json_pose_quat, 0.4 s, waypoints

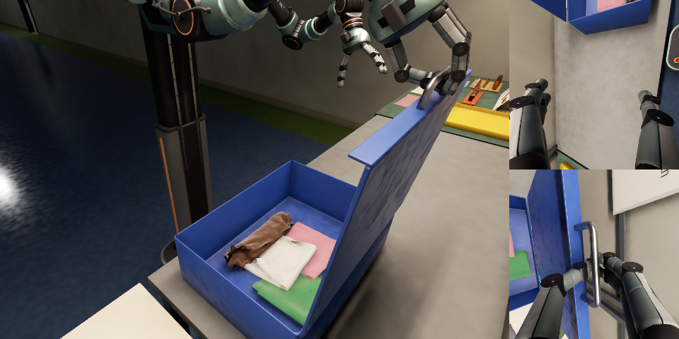R 820 -193 1343, 61 26 -75, 78 -1 63, 0, tips 0 -6 145, 12 3 146, -12 3 146. L 500 300 1195, 45 -26 -85, -88 0 -47, 126, tips 0 75 146, 12 -74 147, -12 -74 147. Base. Camera 895 -668 1458, -56 63 -54, 75 66 0
{"right": {"position": [0.820, -0.193, 1.343], "rotation": [0.146, 0.633, 0.689, 0.320], "gripper": 0.000, "thumb": [0.000, -0.006, 0.145], "index": [0.012, 0.003, 0.146], "middle": [-0.012, 0.003, 0.146]}, "left": {"position": [0.500, 0.300, 1.195], "rotation": [0.080, -0.657, 0.703, -0.260], "gripper": 0.126, "thumb": [0.000, 0.075, 0.146], "index": [0.012, -0.074, 0.147], "middle": [-0.012, -0.074, 0.147]}, "base": [0.000, 0.000, 0.000]}

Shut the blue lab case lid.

{"right": {"position": [0.803, -0.193, 1.345], "rotation": [0.155, 0.629, 0.687, 0.330], "thumb": [0.000, -0.002, 0.143], "index": [0.012, -0.003, 0.144], "middle": [-0.012, 0.000, 0.145]}, "left": {"position": [0.499, 0.300, 1.195], "thumb": [0.000, 0.075, 0.145], "middle": [-0.012, -0.073, 0.147]}}
